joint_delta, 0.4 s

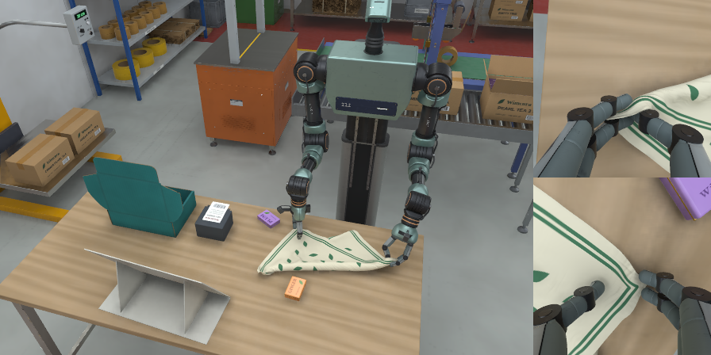R joints -1 -9 98 -9 -96 159, 414 -190 17, 1 0 -100, -94 -34 -1, 41, tips 0 -29 145, 12 27 146, -12 30 146. L joints -4 -1 101 12 -65 81, 517 186 52, 53 -20 -83, -15 -98 15, 0, tips 0 15 144, 12 3 146, -12 7 144. Torso joints 811. Base. Camera 1653 99 1297, -74 -25 -62, -29 96 -4

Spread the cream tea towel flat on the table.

R509499486498503502487t500507500i500493500m500493500 L500500500500499500500t500495498i500505496m500502499 B500500500
